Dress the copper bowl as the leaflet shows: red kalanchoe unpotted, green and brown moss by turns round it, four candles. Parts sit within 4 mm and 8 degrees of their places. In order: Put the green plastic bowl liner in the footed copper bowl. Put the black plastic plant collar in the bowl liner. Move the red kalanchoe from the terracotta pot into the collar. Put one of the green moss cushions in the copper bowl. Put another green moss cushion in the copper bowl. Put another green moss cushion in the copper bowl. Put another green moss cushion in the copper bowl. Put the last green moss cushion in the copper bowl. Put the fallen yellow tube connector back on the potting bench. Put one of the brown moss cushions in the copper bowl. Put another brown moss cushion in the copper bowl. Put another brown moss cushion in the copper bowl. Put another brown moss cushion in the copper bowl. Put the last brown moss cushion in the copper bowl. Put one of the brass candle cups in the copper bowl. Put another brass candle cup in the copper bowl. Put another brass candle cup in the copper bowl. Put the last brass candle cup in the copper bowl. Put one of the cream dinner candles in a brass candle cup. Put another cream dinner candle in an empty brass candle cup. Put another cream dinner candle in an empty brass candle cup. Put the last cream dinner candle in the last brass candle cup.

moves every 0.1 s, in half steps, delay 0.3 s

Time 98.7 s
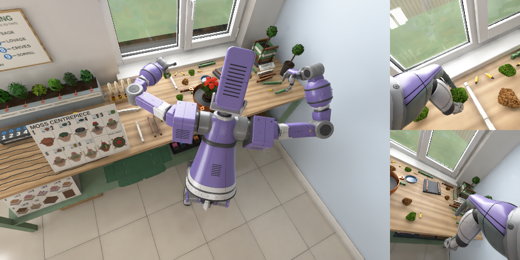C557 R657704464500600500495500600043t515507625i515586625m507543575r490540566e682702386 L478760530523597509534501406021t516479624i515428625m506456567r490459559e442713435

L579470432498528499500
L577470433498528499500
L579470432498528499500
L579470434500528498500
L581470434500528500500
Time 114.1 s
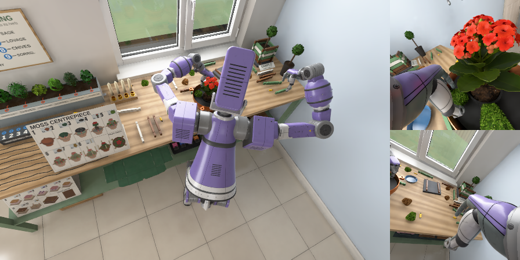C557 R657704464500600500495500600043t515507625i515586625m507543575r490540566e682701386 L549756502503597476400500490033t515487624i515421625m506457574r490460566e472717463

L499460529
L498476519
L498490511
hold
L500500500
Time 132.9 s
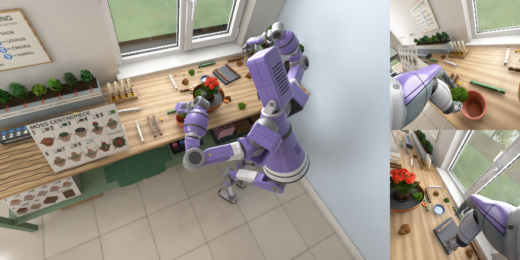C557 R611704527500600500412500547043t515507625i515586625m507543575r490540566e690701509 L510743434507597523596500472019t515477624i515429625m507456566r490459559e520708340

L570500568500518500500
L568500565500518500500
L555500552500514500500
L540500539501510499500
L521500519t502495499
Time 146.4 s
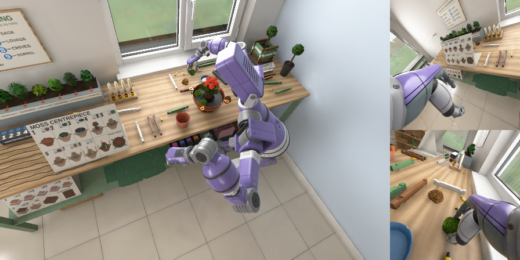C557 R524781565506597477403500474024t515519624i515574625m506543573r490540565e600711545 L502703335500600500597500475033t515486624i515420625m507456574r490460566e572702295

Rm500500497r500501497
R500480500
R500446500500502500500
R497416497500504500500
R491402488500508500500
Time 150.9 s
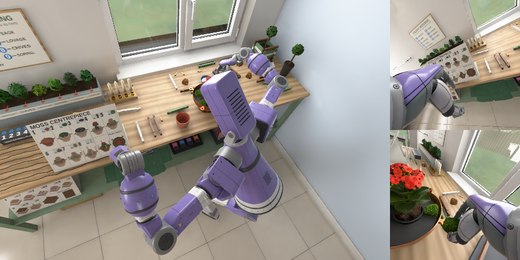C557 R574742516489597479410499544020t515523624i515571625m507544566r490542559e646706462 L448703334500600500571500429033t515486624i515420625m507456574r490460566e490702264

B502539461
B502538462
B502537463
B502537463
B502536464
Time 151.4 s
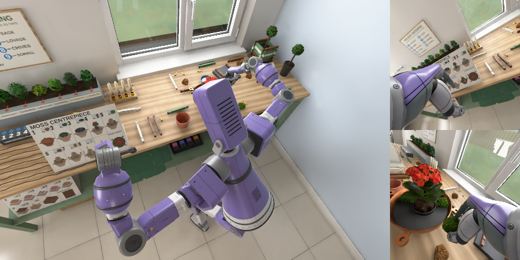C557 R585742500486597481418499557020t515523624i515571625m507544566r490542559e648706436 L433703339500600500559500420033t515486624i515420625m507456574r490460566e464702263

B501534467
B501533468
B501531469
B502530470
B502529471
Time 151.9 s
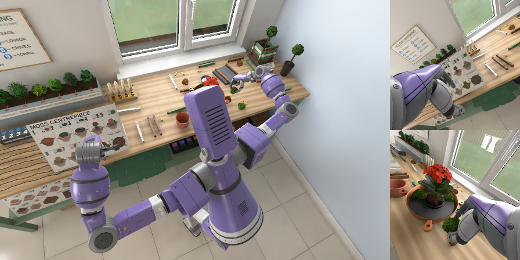C557 R593742484484597483426499567020t515523624i515571625m507544566r490542559e646706412 L420703345500600500548500412033t515486624i515420625m507456574r490460566e441702266

B501527474
B501525475
B501523477
B501521479
B500519481
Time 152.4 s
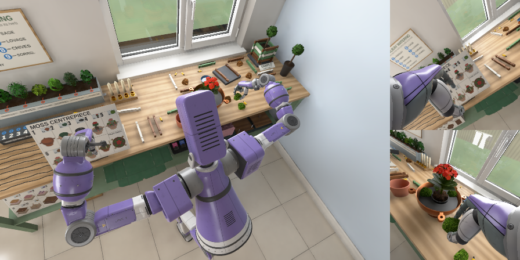C557 R597742470482597485434500575020t515523624i515571625m507544566r490542559e643706392 L411703351500600500538500408033t515486624i515420625m507456574r490460566e422702270

B500517483
B500515485
B501513488
B501510490
B500508492
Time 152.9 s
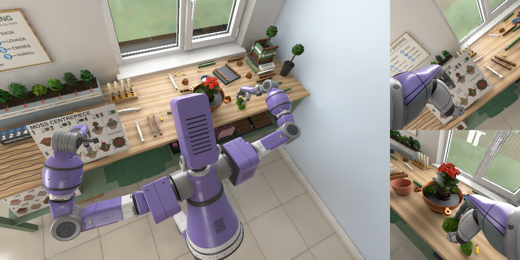C557 R600742461481597486439499580020t515523624i515571625m507544566r490542559e639706379 L405703355500600500531500405033t515486624i515420625m507456574r490460566e410702275

B500506494
hold
hold
hold
hold
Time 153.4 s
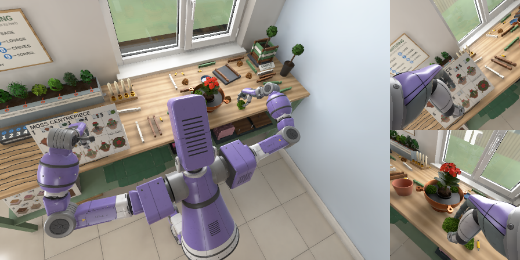C557 R600742457480597487442499581020t515523624i515571625m507544566r490542559e637706373 L402703358500600500528500404033t515486624i515420625m507456574r490460566e404702277

hold
hold
hold
R485500525500504500500
R468500551500508500500
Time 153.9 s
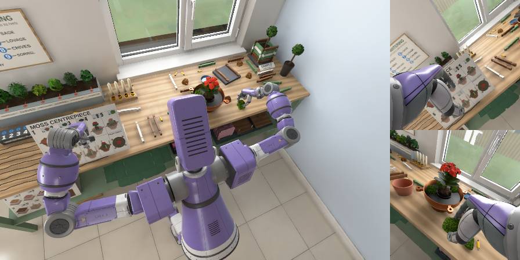C557 R600742457480597486442500581020t515523624i515571625m507544566r490542559e637706373 L402703358500600500528500404033t515486624i515420625m507456574r490460566e404702277

R453500571500510500500
R451500579500512500500
R448500582500514500500
R448500580500514500500
R448500582501514498500
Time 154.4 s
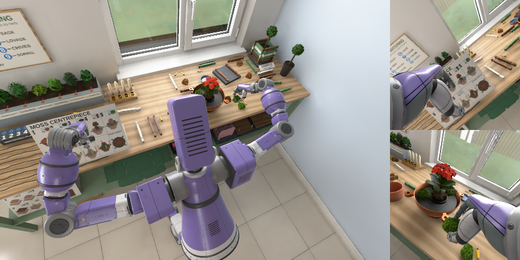C557 R593742469479597487447500585020t515523624i515571625m507544566r490542559e632708382 L402703358500600500528500404033t515486624i515420625m507456574r490460566e404702277

R451500579503514499500e432498564
R460500565503510499500e440494548
R472498547502508501500e453492535
R485500525
hold
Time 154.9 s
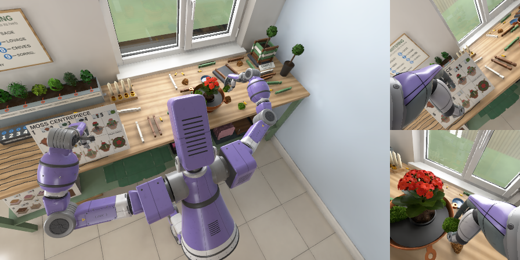C557 R579743490478597489457500590020t515523624i515571625m507544566r490542559e615710401 L402703358499600500528500404033t515486624i515420625m507456574r490460566e404702277

R500500500
R500500500
R496502499
R481518494
R466538487501502498500
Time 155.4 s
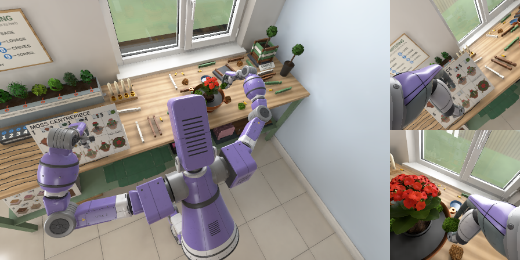C557 R576743494477597490459500591020t515523624i515571625m507544566r490542559e609709406 L403703358500600500528500404033t515486624i515420625m507456574r490460566e404702277

R467548485
R475548487
R485540493
R494528498
R498524499
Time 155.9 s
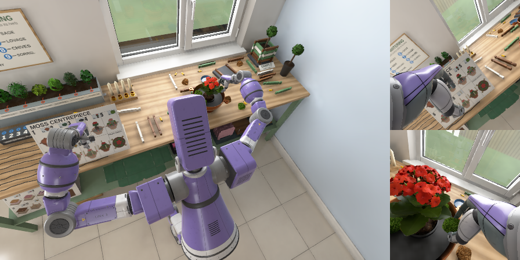C557 R570751492479597491460500592020t515523624i515571625m507544566r490542559e611711404 L402703358500600500528500404033t515486624i515420625m507456574r490460566e404702277

R500520500
R502512501
hold
hold
hold
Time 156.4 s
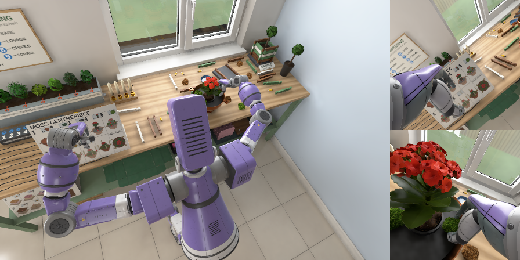C557 R569758491478597491460500592020t515523624i515571625m507544566r490542559e612714404 L402703358500600500528500404033t515486624i515420625m507456574r490460566e404702277

Rt500502500i500497500
Rt500501500i500499500
Rt500499500i500501500
Rt500498500i500502500
Rt500498500i500503500
Rt500497500i500503500
Rt500494500i500506500m500499503r500499503
Rm500499505r500499505
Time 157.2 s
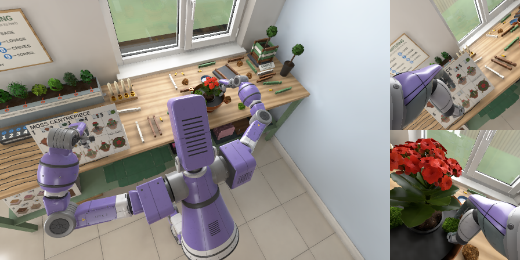C557 R569758491478597491460500592022t514521624i515572625m507544566r490542559e612715403 L402703358500600500528500404033t515486624i515420625m507456574r490460566e404702277

Ri500504500m500500506r500499505
Rt501498500m500500504r500500504
Rm500500503r500500502
hold
hold
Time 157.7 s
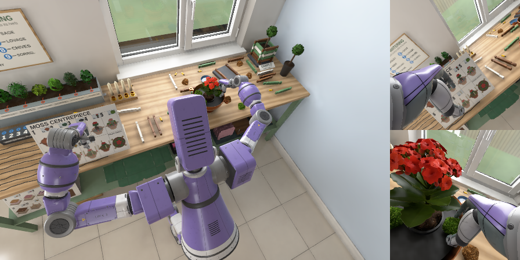C557 R569758491478597491460500592031t514515624i515579625m507543571r490540564e612715404 L402703358500600500528500404033t515486624i515420625m507456574r490460566e404702277

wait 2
Rr500500501
R500488500
R502466501
R509450503
R522442509499498502500
R530448512
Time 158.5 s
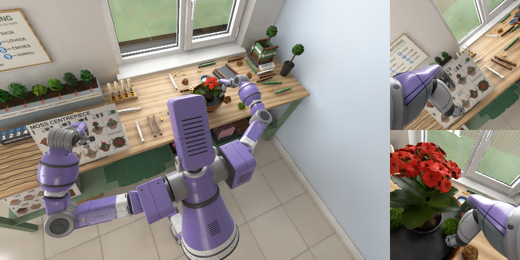C557 R569756491478597491460500592032t515514624i515580625m507543574r490540566e612714404 L402703358500600500528500404033t515486624i515420625m507456574r490460566e404702277

R528460511500500500500
R518476508
R509490505
hold
hold
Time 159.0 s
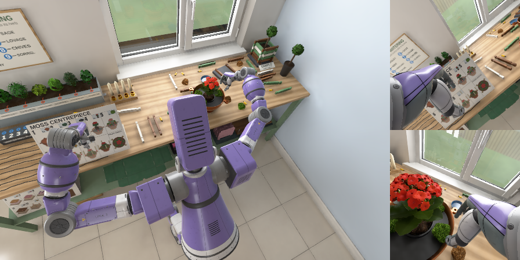C557 R575743494478597490460500592033t515514624i515580625m507543574r490540566e610710405 L402703358500600500528500404033t515486624i515420625m507456574r490460566e404702277

hold
R511506493500512500500
R523512487501524503500
R532516481503530505500
R532518479503534505500
R534520480503536505500
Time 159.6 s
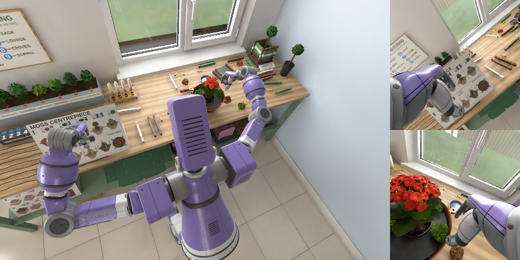C557 R576743494477597491463500593033t515514624i515580625m507543574r490540566e610710405 L402703358500600500528500404033t515486624i515420625m507456574r490460566e404702277

R534520480501534504500
R535520478501536504500
R534518480503536505500
R534520480503536505500
R532518479503536505500
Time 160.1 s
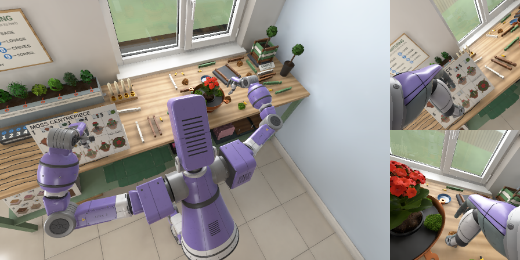C557 R585748489472596501494497600033t515514624i515580625m507543574r490540566e624711393 L402703358500600500528500404033t515486624i515420625m507456574r490460566e404702277

R532518479503536505500
R534520480503536505500
R532520479503536505500
R532520479501536504500
R534520480501536504500
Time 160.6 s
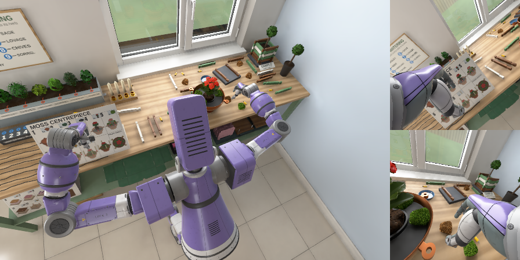C557 R594753484471595514528495596033t515514624i515580625m507543574r490540566e631710384 L402703358500600500528500404033t515486624i515420625m507456574r490460566e404702277

R534520480503536505500
R532518479503536505500
R532518479501536504500
R532520479501536504500
R532520479503536505500
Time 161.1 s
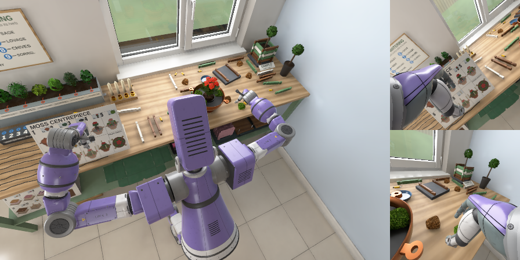C557 R604758478473593525559495581033t515514624i515580625m507543574r490540566e635708378 L402703358500600500528500404033t515486624i515420625m507456574r490460566e404702277

R532520479503536505500
R530520480501536504500
R532520481501536504500
R532520481501534503500
R527516484501528503500
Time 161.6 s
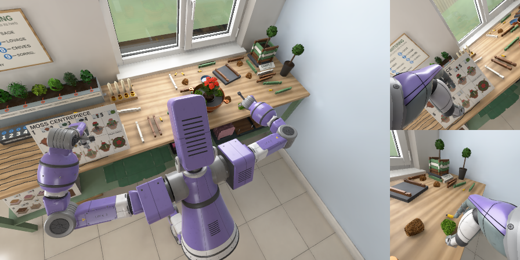C557 R613763473479591536583497556033t515514624i515580625m507543574r490540566e636708375 L402703358500600500528500404033t515486624i515420625m507456574r490460566e404702277

R519512487501522503500
hold
R503502499500504500500
hold
hold
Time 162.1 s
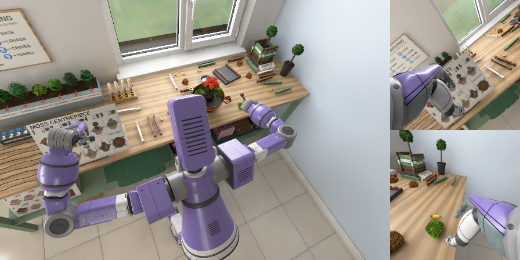C557 R621768469487590542595500531033t515514624i515580625m507543574r490540566e636708375 L402703358500600500528500404033t515486624i515420625m507456574r490460566e404702277

R492512523
R483526545500502500500
R479538556
R482542555500502500500
R486544544500502500500
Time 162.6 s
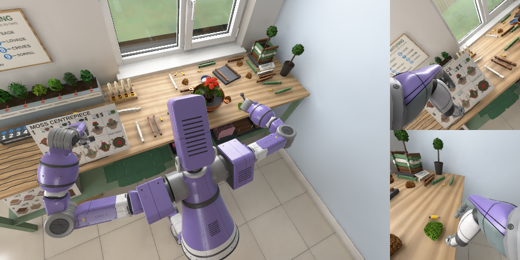C557 R620769470488590542596500529033t515514624i515580625m507543574r490540566e635709377 L403703358500600500528500404033t515486624i515420625m507456574r490460566e404702277

R492536525
R496522511
hold
hold
hold
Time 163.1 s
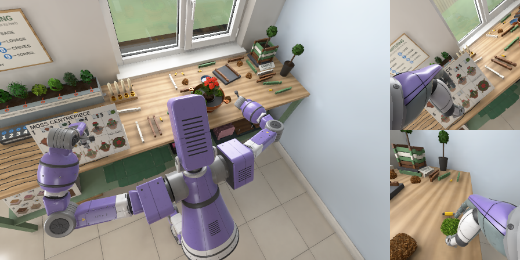C557 R616780483488590542596500527033t515514624i515580625m507543574r490540566e627717389 L402703358500600500528500404033t515486624i515420625m507456574r490460566e404702277

Rt500505500i500495500
hold
Rt500505500i500495500
Rt500504500i500495500
Rt500499500i500499500
Rt500504499i501495499m500500499r500500498
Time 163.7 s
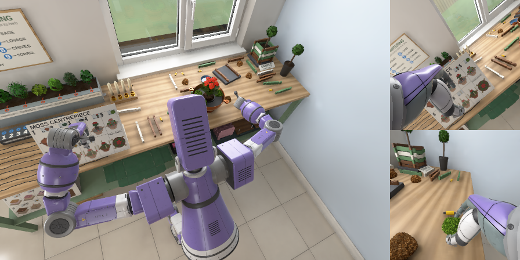C557 R616781483488590542596500527028t515517624i515576625m507543574r490540566e626717389 L402703358500600500528500404033t515486624i515420625m507456574r490460566e404702277

Rt500505499m500500497r500500497
Rt500507499i500495499
Rm500500497r500500497
Rm500500497r500500497
Ri501495500m500500497
R500484500m500500497r500501497
